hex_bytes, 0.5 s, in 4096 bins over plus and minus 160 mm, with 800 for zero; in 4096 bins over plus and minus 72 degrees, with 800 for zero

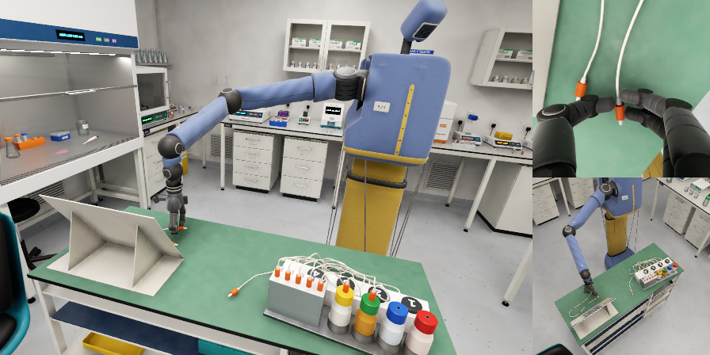R -335 687 1030, 1 100 -1, -9 1 100, 9, tips 0 -20 159, 15 6 161, -15 16 160. Base. Camera 718, 2 38 92, 100 -6 0

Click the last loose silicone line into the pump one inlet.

80B7FE793800800800FFF8008867B18007977BD80078A7CA800800800
